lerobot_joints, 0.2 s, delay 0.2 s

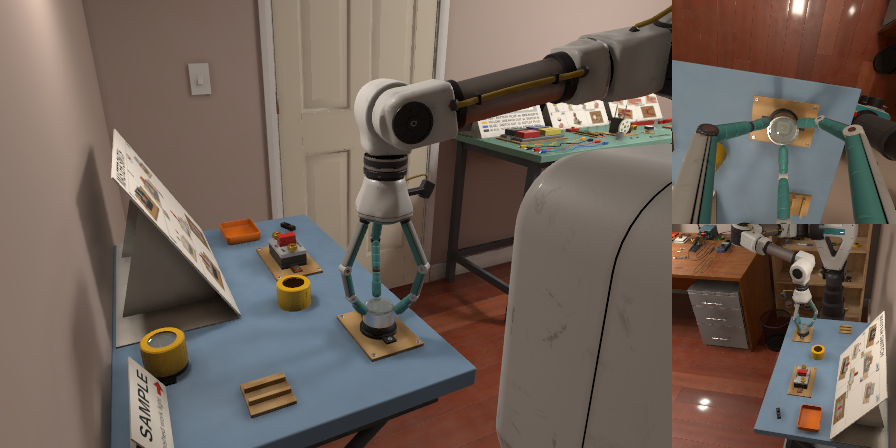R joints 108 30 -105 116 97 -77 -83, 523 -29 56, 0 1 -100, -97 23 0, 47, tips 0 -32 199, 26 14 199, -26 14 199. Torso joints 306. Base. Camera -35 200 427, 89 -26 -37, -28 -96 -1
{"j1.pos": 107.9, "j2.pos": 29.5, "j3.pos": -104.8, "j4.pos": 115.8, "j5.pos": 97.1, "j6.pos": -77.4, "j7.pos": -82.6, "grip.pos": 27, "thumb_x.pos": 0.0, "thumb_y.pos": -31.7, "thumb_z.pos": 199.3, "index_x.pos": 25.9, "index_y.pos": 13.8, "index_z.pos": 199.4, "middle_x.pos": -25.9, "middle_y.pos": 13.8, "middle_z.pos": 199.5, "t1.pos": 305.7, "forward.pos": 0.0, "left.pos": 0.0, "turn_left.pos": 0.0}

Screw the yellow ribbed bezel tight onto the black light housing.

{"j1.pos": 108.3, "j2.pos": 29.4, "j3.pos": -104.5, "j4.pos": 115.8, "j5.pos": 97.7, "j6.pos": -77.8, "j7.pos": -82.6, "grip.pos": 36, "thumb_x.pos": 0.0, "thumb_y.pos": -40.1, "thumb_z.pos": 199.3, "index_x.pos": 35.0, "index_y.pos": 20.2, "index_z.pos": 199.4, "middle_x.pos": -35.0, "middle_y.pos": 20.3, "middle_z.pos": 199.5, "t1.pos": 305.7, "forward.pos": 0.0, "left.pos": 0.1, "turn_left.pos": 0.0}
